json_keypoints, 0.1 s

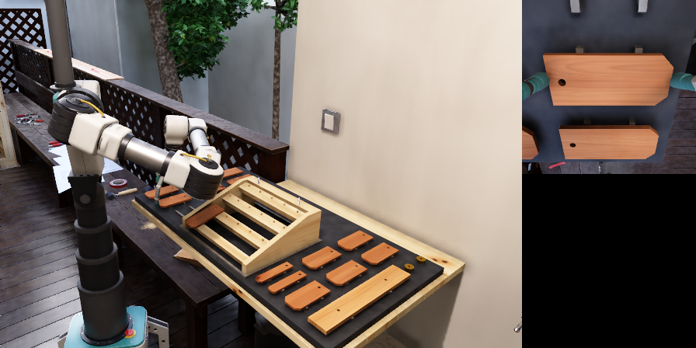R 268 87 52, -12 23 -97, -99 1 13, 147, tips 0 -77 200, 66 39 199, -75 43 199. Base. Camera 294 -1411 764, 20 90 -39, 98 -20 3
{"arm": {"points": [282.3, 59.6, 168.0, 350.6, 85.7, 41.4, 184.8, 87.7, 62.7], "thumb": [0.0, -76.5, 199.8], "index": [66.3, 39.1, 198.8], "middle": [-74.9, 43.4, 199.4]}, "base": [0.0, 0.0, 0.000]}

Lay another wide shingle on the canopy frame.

{"arm": {"points": [284.3, 53.8, 190.2, 345.9, 80.8, 65.0, 194.7, 82.5, 83.6], "thumb": [0.0, -69.3, 200.7], "index": [58.2, 28.9, 200.4], "middle": [-75.0, 43.6, 199.6]}, "base": [0.0, -0.1, 0.000]}
